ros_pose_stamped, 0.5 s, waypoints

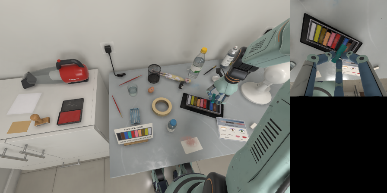R 337 -222 94, -1 0 -100, -57 -82 0, 15, tips 0 -18 146, 11 9 145, -12 8 145. Base. Head -10 56. Camera 54 198 635, 55 -10 -83, -17 -98 0
pose: {position: {x: 0.3368, y: -0.2219, z: 0.0944}, orientation: {x: -0.955, y: 0.297, z: 0.008, w: 0.000}}
gripper: {position: 0.0147}
thumb: {thumb_x: 0.0000, thumb_y: -0.0177, thumb_z: 0.1461}
index: {index_x: 0.0113, index_y: 0.0086, index_z: 0.1445}
middle: {middle_x: -0.0116, middle_y: 0.0083, middle_z: 0.1447}
base: {forward: 0.0000, left: 0.0000, turn_left: 0.000}
head: {pan: -0.176, tilt: 0.976}

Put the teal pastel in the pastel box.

pose: {position: {x: 0.3473, y: -0.2149, z: 0.0967}, orientation: {x: -0.964, y: 0.264, z: 0.004, w: 0.002}}
gripper: {position: 0.0006}
thumb: {thumb_x: 0.0000, thumb_y: -0.0121, thumb_z: 0.1437}
index: {index_x: 0.0088, index_y: 0.0057, index_z: 0.1433}
middle: {middle_x: -0.0096, middle_y: 0.0045, middle_z: 0.1434}
base: {forward: 0.0000, left: -0.0002, turn_left: 0.000}
